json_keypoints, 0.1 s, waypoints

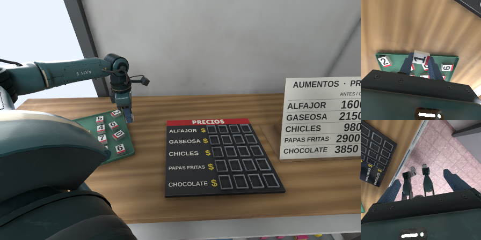R 396 -129 273, 0 0 -100, 0 -100 0, 110. L 375 554 77, 1 0 -100, -60 -80 -1, 37. Base. Head 40 40. Camera 94 55 508, 59 49 -64, 64 -77 0
{"right": {"points": [396.3, -128.9, 393.4, 396.3, -63.8, 273.4, 396.1, -193.8, 273.4]}, "left": {"points": [373.4, 554.0, 197.0, 357.6, 531.4, 76.8, 391.9, 576.7, 77.2]}, "base": [0.0, 0.0, 0.000], "head": [0.699, 0.700]}

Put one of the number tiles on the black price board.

{"right": {"points": [396.3, -129.1, 393.4, 396.3, -63.9, 273.5, 396.1, -193.9, 273.3]}, "left": {"points": [427.4, 480.6, 202.4, 414.0, 462.1, 82.3, 444.2, 497.8, 82.5]}, "base": [-0.1, 0.1, 0.001], "head": [0.692, 0.699]}
